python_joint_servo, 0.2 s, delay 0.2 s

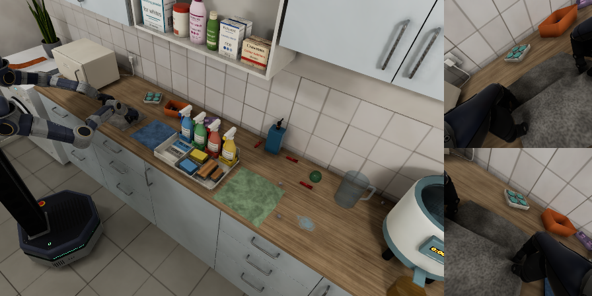R joints 13 64 -79 56 52 -47 29, 643 6 18, -3 12 -99, 94 34 1, 0, tips 12 35 125, 17 51 126, 6 45 63, -10 43 56, -22 42 51. L joints 44 57 -90 91 23 -70 75, 567 174 23, 6 -11 -99, -94 -34 -2, 22, tips 15 -21 124, 15 -73 125, 6 -43 72, -10 -41 65, -22 -39 58. Torso joints 636. Base. Camera 334 -1471 1197, 41 58 -70, 85 -52 7
right.servo_j([0.220, 1.119, -1.379, 0.981, 0.901, -0.823, 0.514])
right.gripper.move(0.000)
right.move_thumb(0.012, 0.035, 0.125)
right.move_index(0.017, 0.051, 0.126)
right.move_middle(0.006, 0.045, 0.063)
right.move_ring(-0.010, 0.043, 0.056)
right.move_little(-0.022, 0.042, 0.051)
left.servo_j([0.774, 0.992, -1.572, 1.583, 0.402, -1.227, 1.304])
left.gripper.move(0.022)
left.move_thumb(0.015, -0.021, 0.124)
left.move_index(0.015, -0.073, 0.125)
left.move_middle(0.006, -0.043, 0.072)
left.move_ring(-0.010, -0.041, 0.065)
left.move_little(-0.022, -0.039, 0.058)
torso.move(0.636)
base.move(0.000, 0.000, 0.000)

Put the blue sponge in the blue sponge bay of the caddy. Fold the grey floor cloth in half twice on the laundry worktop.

right.servo_j([0.218, 1.116, -1.381, 0.972, 0.900, -0.818, 0.510])
right.move_thumb(0.016, 0.051, 0.120)
right.move_index(0.020, 0.035, 0.119)
right.move_middle(0.006, 0.044, 0.063)
right.move_little(-0.021, 0.041, 0.051)
left.servo_j([0.774, 0.979, -1.579, 1.566, 0.389, -1.210, 1.304])
left.move_thumb(0.015, -0.022, 0.124)
left.move_index(0.015, -0.071, 0.125)
left.move_middle(0.006, -0.043, 0.075)
left.move_ring(-0.010, -0.041, 0.066)
left.move_little(-0.022, -0.039, 0.059)
